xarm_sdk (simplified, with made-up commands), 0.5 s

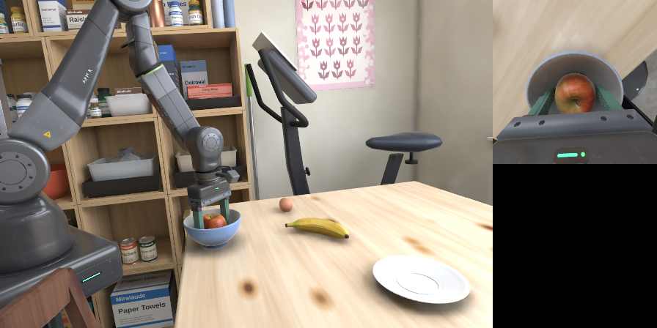R 234 346 43, 0 0 -100, 0 -100 0, 82. Camera 756 -169 338, -60 78 -18, 80 60 -8
arm.set_servo_cartesian([233.8, 346.3, 43.2, 180.0, 0.1, 0.0])
arm.set_gripper_position(634)

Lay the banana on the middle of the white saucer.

arm.set_servo_cartesian([264.9, 371.6, 117.7, 180.1, 0.1, 0.0])
arm.set_gripper_position(502)
